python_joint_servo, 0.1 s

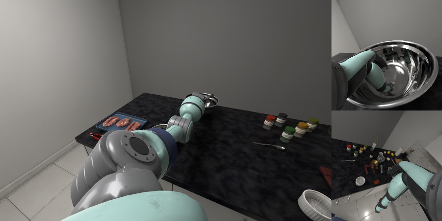R joints 136 17 -84 92 -82 98 -104, 453 10 500, 0 0 -100, 100 0 0, 96, tips 15 -12 123, 21 106 124, 4 106 125, -13 107 122. L joints 51 39 25 36 -9 -45 46, 614 791 55, 43 7 -90, -17 -97 -16, 47, tips 15 -14 124, 21 -77 125, 4 -76 125, -12 -70 121. Torso joints 471. Camera 81 85 531, 29 81 -50, 94 -35 -1
right.servo_j([2.378, 0.292, -1.474, 1.597, -1.425, 1.708, -1.820])
right.gripper.move(0.096)
right.move_thumb(0.015, -0.012, 0.123)
right.move_index(0.021, 0.106, 0.124)
right.move_middle(0.004, 0.106, 0.125)
right.move_ring(-0.013, 0.107, 0.122)
left.servo_j([0.883, 0.679, 0.431, 0.633, -0.153, -0.792, 0.805])
left.gripper.move(0.047)
left.move_thumb(0.015, -0.014, 0.124)
left.move_index(0.021, -0.077, 0.125)
left.move_middle(0.004, -0.076, 0.125)
left.move_ring(-0.012, -0.070, 0.121)
torso.move(0.471)

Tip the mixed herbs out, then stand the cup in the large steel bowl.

right.servo_j([2.378, 0.291, -1.475, 1.596, -1.426, 1.708, -1.821])
left.servo_j([0.882, 0.678, 0.430, 0.630, -0.155, -0.790, 0.808])
left.gripper.move(0.048)
left.move_middle(0.004, -0.077, 0.125)
left.move_ring(-0.012, -0.071, 0.121)
